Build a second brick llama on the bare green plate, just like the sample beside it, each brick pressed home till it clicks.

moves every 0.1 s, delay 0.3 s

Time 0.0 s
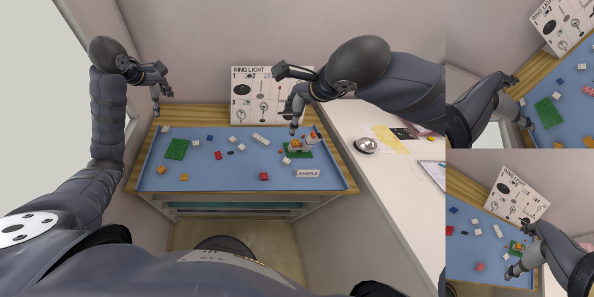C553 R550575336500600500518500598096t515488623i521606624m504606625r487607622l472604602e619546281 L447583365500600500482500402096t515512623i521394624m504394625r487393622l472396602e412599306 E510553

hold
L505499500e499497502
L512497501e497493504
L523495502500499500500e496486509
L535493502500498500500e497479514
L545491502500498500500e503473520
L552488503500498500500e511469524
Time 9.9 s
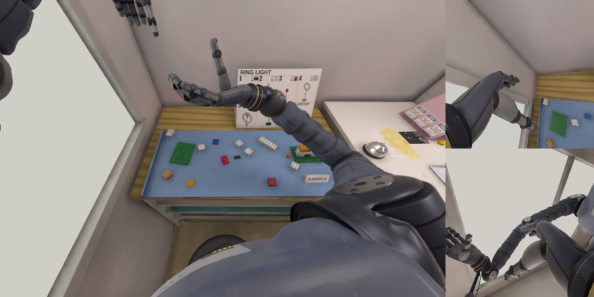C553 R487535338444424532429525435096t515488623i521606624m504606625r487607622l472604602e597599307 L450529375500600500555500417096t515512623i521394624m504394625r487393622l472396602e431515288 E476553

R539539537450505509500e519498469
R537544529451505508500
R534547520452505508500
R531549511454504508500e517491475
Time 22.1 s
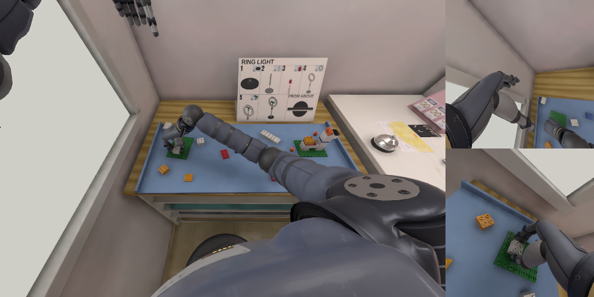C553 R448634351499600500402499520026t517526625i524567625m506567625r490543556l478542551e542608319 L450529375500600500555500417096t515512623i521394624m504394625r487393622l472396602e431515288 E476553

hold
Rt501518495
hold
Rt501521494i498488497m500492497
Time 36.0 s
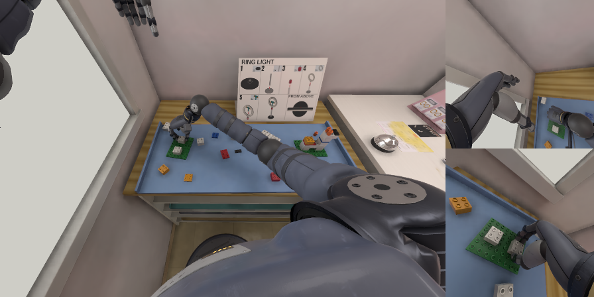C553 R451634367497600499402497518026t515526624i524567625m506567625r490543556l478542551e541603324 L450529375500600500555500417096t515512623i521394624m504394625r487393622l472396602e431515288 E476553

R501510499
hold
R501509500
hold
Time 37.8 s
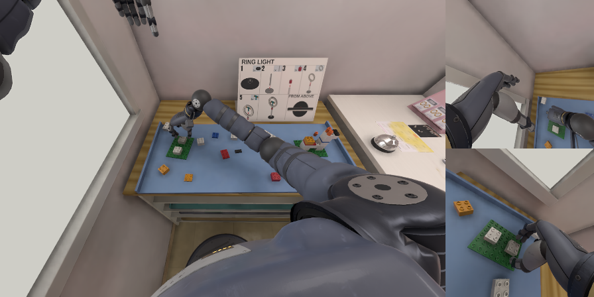C553 R456626367497600500401497513044t515517624i523576625m506576625r490541561l479539556e546601326 L451529375500600500555500417096t515512623i521394624m504394625r487393622l472396602e432515288 E476553

R553499503500486500500r500500502l501500502
R553501503500486499500r500500502
R553502503500485499500r500500502
R554503503499485499500r500500502l500500501
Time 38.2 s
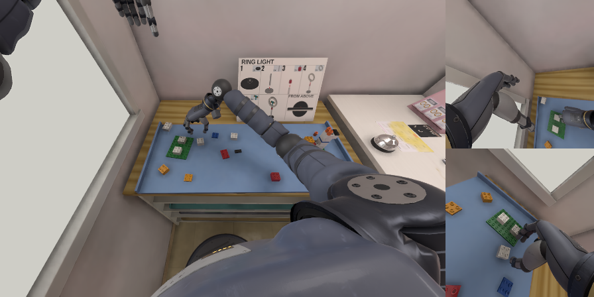C553 R477623368497600500400497494043t515517624i523576625m507576625r490541563l479539558e561599326 L450529375500600500555500417096t515512623i521394624m504394625r487393622l472396602e431515288 E476553

R554503503499486499500
R553502503500486499500
R553503503500486499500
R553503503500486499500
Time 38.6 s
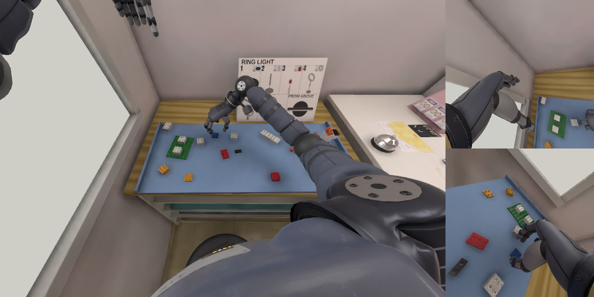C553 R500624370498600499404498473043t515517624i523576625m507576625r490541566l479539559e574596324 L450529375500600500555500417096t515512623i521394624m504394625r487393622l472396602e431515288 E476553

R553502503500486499500
R553502503500485499500
R553503503500485499500
R552504503500486499500e520483497
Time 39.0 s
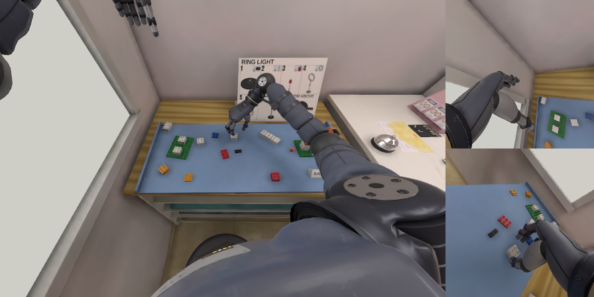C553 R523625371499600500412499453043t515517624i523576625m507576625r490541566l479539559e585592322 L450529375500600500555500417096t515512623i521394624m504394625r487393622l472396602e431515288 E476553

R551506502500487499500e519482498
R547508502500488500500e517482498
R539511502500489500500e511487499
R526516502500492499500e504495499
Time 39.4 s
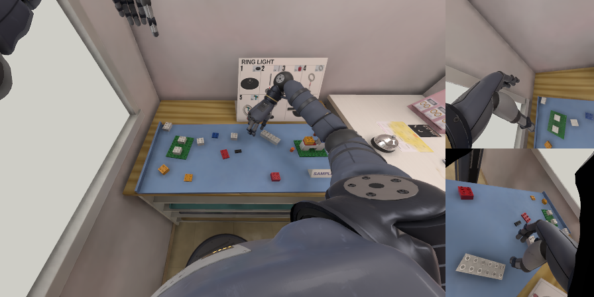C553 R546627372500600500423500436043t515517624i523576625m507576625r490541566l479539559e593586320 L451529375500600500555500417096t515512623i521394624m504394625r487393622l472396602e431515288 E476553

R513520501500496499500
R505518500
R501513500
R500507500
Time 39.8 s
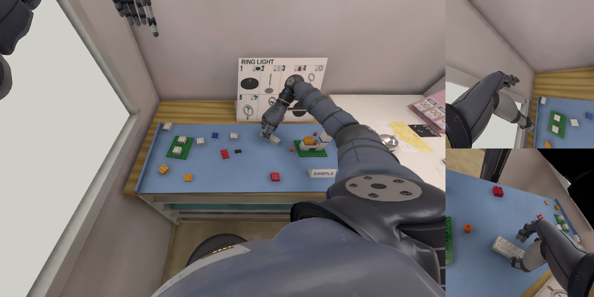C553 R558633373500600500431499427043t515517624i523576625m507576625r490541566l479539559e596583320 L450529375500600500555500417096t515512623i521394624m504394625r487393622l472396602e431515288 E476553

R499502500
hold
hold
R500500500
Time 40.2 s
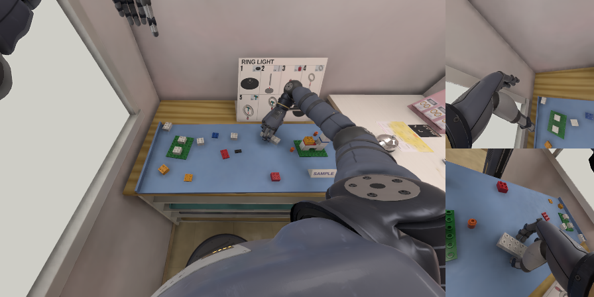C553 R558637373500600500431500427043t515517624i523576625m507576625r490541566l479539559e595584320 L450529375500600500555500417096t515512623i521394624m504394625r487393622l472396602e431515288 E476553

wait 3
R500499499501499500500t500505500i500496500m500496500
R500498499
Ri500496500m500496500
Rt500504500i500496500m500496500
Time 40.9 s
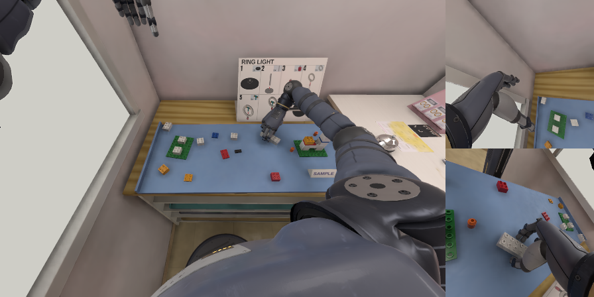C553 R558637373500600500431500427043t515517624i523576625m507575625r490541566l479539559e595584320 L450529375500600500555500417096t515512623i521394624m504394625r487393622l472396602e431515288 E476553

Rt500504500i500496500m500496500
Ri500496500m500496500
Rt500504500i500496500m500496500
Rt500502500i500499500m500499500
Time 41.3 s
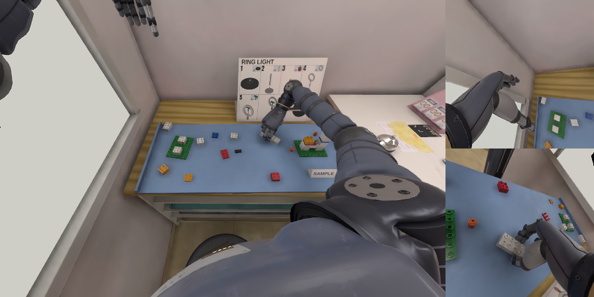C553 R558636373500600501432500427032t515523624i523570625m507570625r490541566l479539559e596584320 L450529375500600500555500417096t515512623i521394624m504394625r487393622l472396602e431515288 E476553

Rt501509498i500497499m499497499r500500498l500500499
R499499500t501516496i499494499m499494498r500500497l501500497
R497492500t501517495i499493498m499493497
R491483499500502500500t501517496i499491498m500491497r500500497l501501497
R477481497500506500500r500500497l501500497
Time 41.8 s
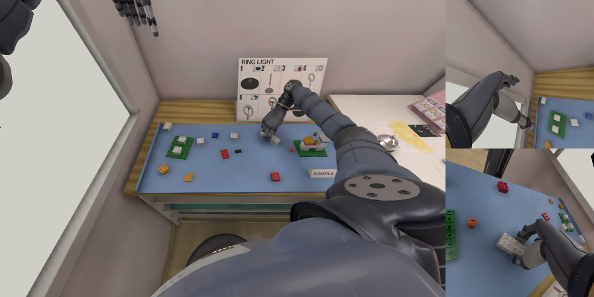C553 R558636373500600501432500427027t515526624i524568625m506568625r490541564l479539558e595584320 L450529375500600500555500417096t515512623i521394624m504394625r487393622l472396602e431515288 E476553

R462484494500510500500
R451488493499513500500r500500497l500500498
R447491493500514500500
R445494493500514500500r500501497l500501498
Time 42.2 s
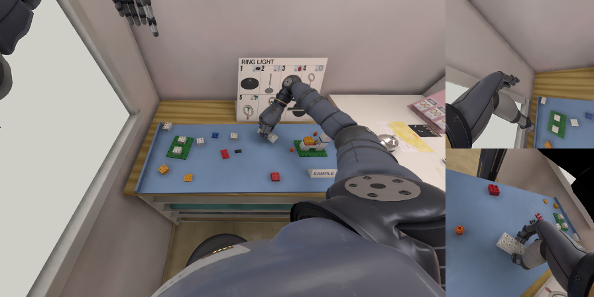C553 R549629372500600501426501433027t515526624i524568625m506567625r490540561l479539555e595584320 L450529375500600500555500417096t515512623i521394624m504394625r487393622l472396602e431515288 E476553

R445495492500515501500
R445495493500515501500e484508505
R445495493500515501500r499501498l500501499
R444495493500515501500
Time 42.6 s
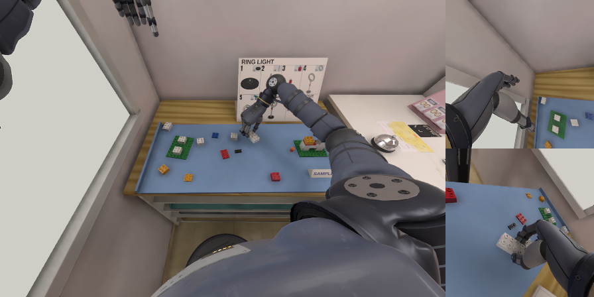C553 R526626369501600500414501450027t515526624i524568625m506567625r490541558l479540553e589589321 L450529375500600500555500417096t515512623i521394624m504394625r487393622l472396602e431515288 E476553

R445496492500514500500
R445496493500514500500
R445495493501515501500
R445495492501515501500
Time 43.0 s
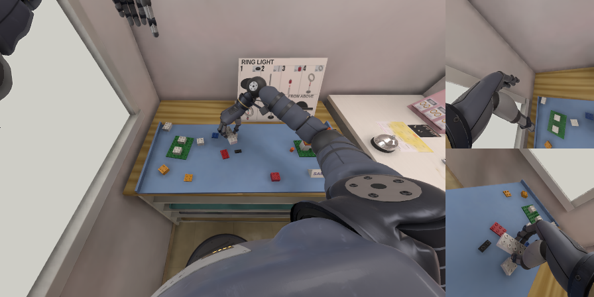C553 R502625366500600500405500469027t515526624i524568625m506567625r490542556l479541551e580592324 L450529375500600500555500417096t515512623i521394624m504394625r487393622l472396602e431515288 E476553

R445495492500515500500
R445496493500514500500
R446497493500514500500
R450500493500514501500
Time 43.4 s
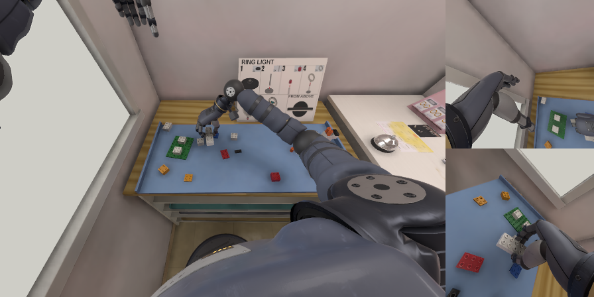C553 R479623363500600500400500490027t515526624i524568625m506567625r490542556l479541551e566595327 L450529375500600500555500417096t515512623i521394624m504394625r487393622l472396602e431515288 E476553

R455502494501512501500
R464506495501510500500
R473509496500507500500
R485510498500504501500
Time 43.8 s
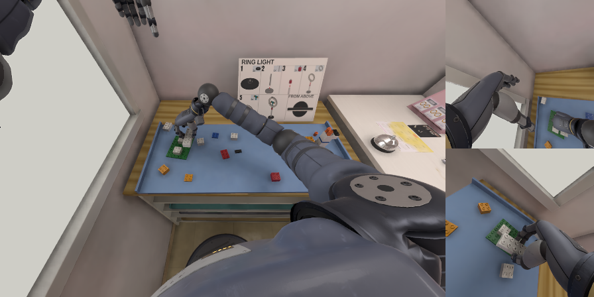C553 R457623360500600500400500510027t515526624i524568625m506567625r490542556l479541551e550597328 L450529375500600500555500417096t515512623i521394624m504394625r487393622l472396602e431515288 E476553

R494509499
R499506500
R500503500
hold
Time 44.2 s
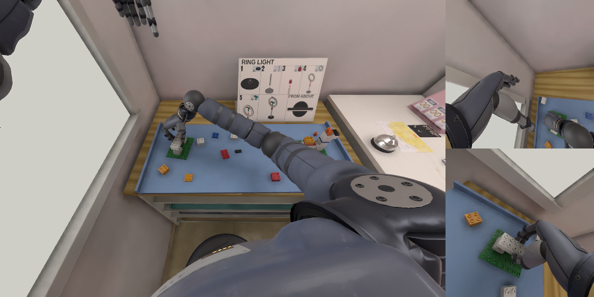C553 R449626359500600500401500517027t515526624i524568625m506567625r490542556l479541551e544598327 L451529375500600500555500417096t515512623i521394624m504394625r487393622l472396602e431515288 E476553

R500501499
hold
hold
hold
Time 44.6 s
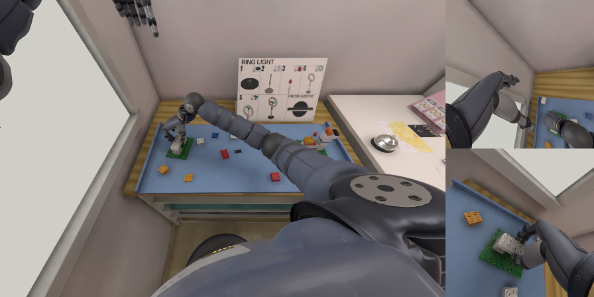C553 R449627359500600500401500517027t515526624i524568625m506567625r490542556l479541551e544599327 L450529375500600500555500417096t515512623i521394624m504394625r487393622l472396602e431515288 E476553

R501501500
hold
R500503500
R500505500
R500505499
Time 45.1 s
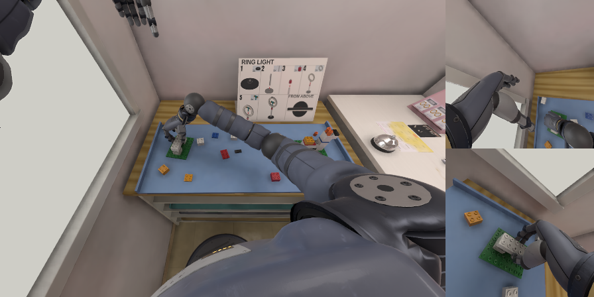C553 R449628359500600500401500517027t515526624i524568625m506567625r490542556l479541551e544599327 L450529375500600500555500417096t515512623i521394624m504394625r487393622l472396602e431515288 E476553

R500502500
hold
hold
R500506499t502527491i498486496m499487495r500501500
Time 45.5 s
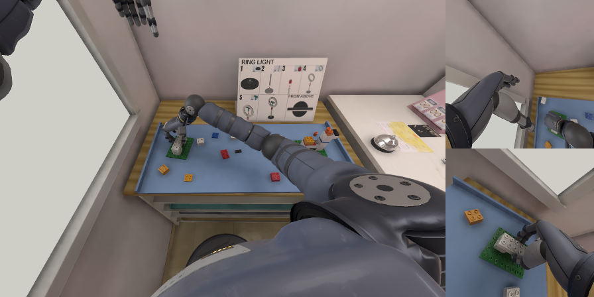C553 R449629359500600500401500517026t515526624i524568625m506567625r490542556l479541551e544599327 L450529375500600500555500417096t515512623i521394624m504394625r487393622l472396602e431515288 E476553

R501511499t504538484i498480493m499481492
R501515499500500499500t505539483l500501500
R501516499i498480493m499481492
R501516499r500501499
R501516499
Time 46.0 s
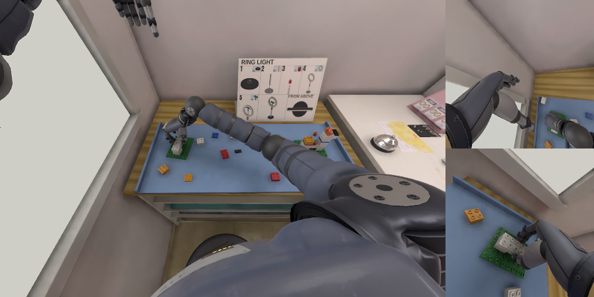C553 R449631359499600501401499517025t515527624i524567625m506567625r490543557l478541551e544600326 L450529375500600500555500417096t515512623i521394624m504394625r487393622l472396602e431515289 E476553

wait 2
R501509500499500499500t504531489i498485496m500485495
R500503500500500500500t501511498i499495499m500495499
R500502500t500499500i500501500m500501500
Rt500498500i500502500m500502500
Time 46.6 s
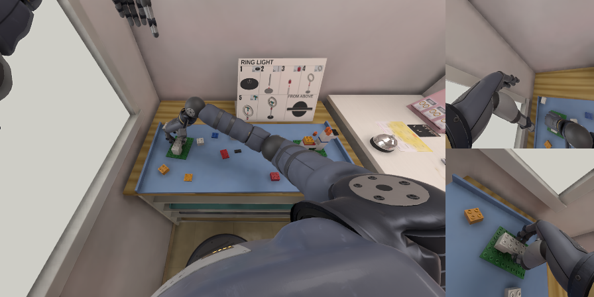C553 R449631360499600501401499517025t515527624i524567625m506567625r490543556l478542551e544600327 L450529375500600501555501417096t515512623i521394624m504394625r487393622l472396602e431515289 E476553

Rt500498500i500503500m500503500
R500501499t500497500i500504500m500504500
R499493500t500492500i500508500m500508500r500498503l500498503
R499483500t500494500i500505500m500505500r500499503l500499503
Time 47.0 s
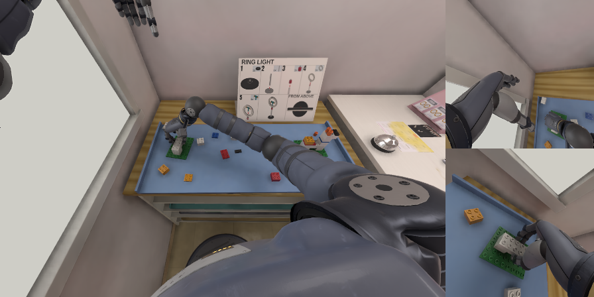C553 R449631359499600501401499517031t515524624i524569625m506569625r490543556l478542551e545600326 L450529375500600500555500417096t515512623i521394624m504394625r487393622l472396602e431515288 E476553

R500476500r500498506l500499504
R501475500r500499503
R500480500t501500500r500500502l501498504
R500486500r500500502
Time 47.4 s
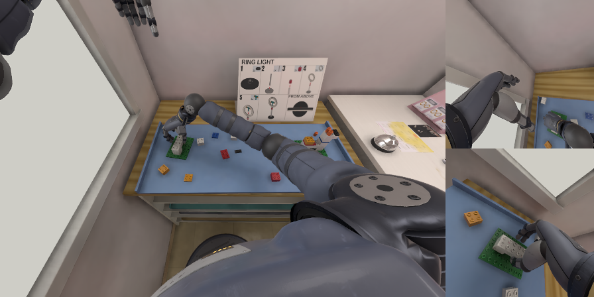C553 R449625359499600501401499517043t514517624i524576625m506575625r490542560l478541554e544598327 L451529375500600500555500417096t515512623i521394624m504394625r487393622l472396602e431515288 E476553

R500493499l501499503
Rr500500502
Rr500500502
Rr500500502l500500501
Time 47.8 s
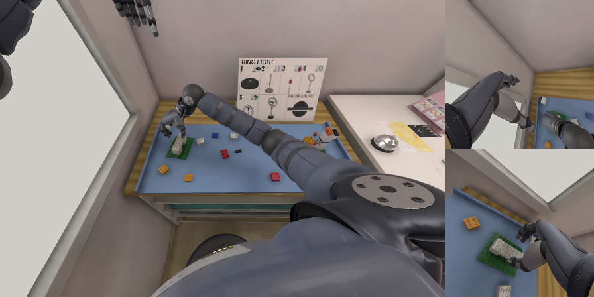C553 R449619359499600501401499517043t515517624i524575625m506575625r490541563l479539558e544596329 L451529375500600500555500417096t515512623i521394624m504394625r487393622l472396602e431515288 E476553

hold
Rt500497501i499505501m500496498
Rt500488502i497515502m499481487
Rt500478500i495522500m499473471
Rt500475498i494523498m500474456r500499501
Rt500482497i494516497m501488466
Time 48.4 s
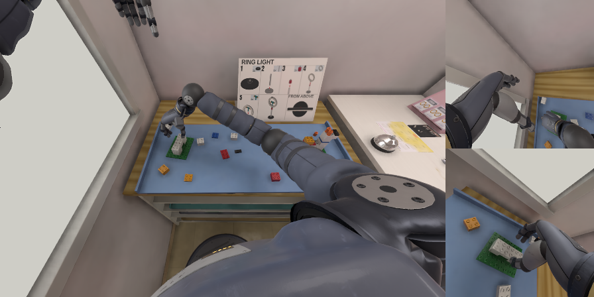C553 R449619359499600501401499517047t515513625i523582627m506569621r490541565l478539560e544596329 L450529375500600500555500417096t515512623i521394624m504394625r487393622l472396602e431515288 E476553

Rm501496479
hold
hold
hold
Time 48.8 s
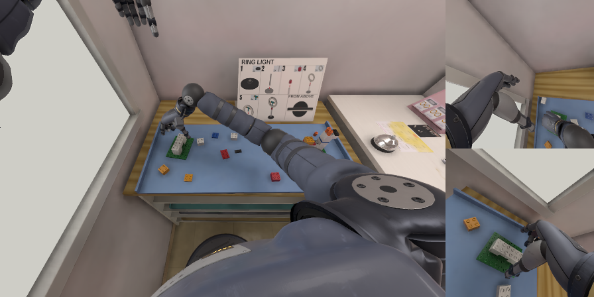C553 R449619359499600501401499517070t515489623i516605624m506544577r490540566l478539560e544596329 L450529375500600500555500417096t515512623i521394624m504394625r487393622l472396602e431515288 E476553

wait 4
R508501502t500504501i500498500
R518503504t500514501i500490501
R530505507500499500500t500516500i500488501
R539507509t500513497i500491500
